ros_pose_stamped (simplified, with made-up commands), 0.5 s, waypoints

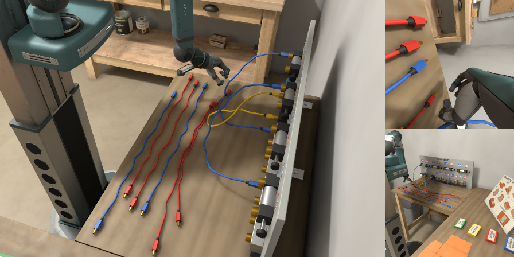R 499 332 53, 67 -11 -73, 14 99 -2, 12, tips 17 28 106, 18 66 108, 6 44 74. Base. Camera 694 -741 874, -21 67 -71, 95 30 0
pose: {position: {x: 0.4989, y: 0.3324, z: 0.0528}, orientation: {x: 0.060, y: 0.929, z: -0.037, w: 0.364}}
gripper: {position: 0.0123}
thumb: {thumb_x: 0.0174, thumb_y: 0.0276, thumb_z: 0.1062}
index: {index_x: 0.0178, index_y: 0.0662, index_z: 0.1079}
middle: {middle_x: 0.0060, middle_y: 0.0435, middle_z: 0.0741}
base: {forward: 0.0000, left: 0.0000, turn_left: 0.000}

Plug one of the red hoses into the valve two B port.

pose: {position: {x: 0.5251, y: 0.3223, z: 0.0255}, orientation: {x: 0.081, y: 0.928, z: -0.046, w: 0.361}}
thumb: {thumb_x: 0.0174, thumb_y: 0.0271, thumb_z: 0.1067}
index: {index_x: 0.0178, index_y: 0.0660, index_z: 0.1079}
middle: {middle_x: 0.0060, middle_y: 0.0436, middle_z: 0.0743}
base: {forward: 0.0002, left: 0.0000, turn_left: 0.000}
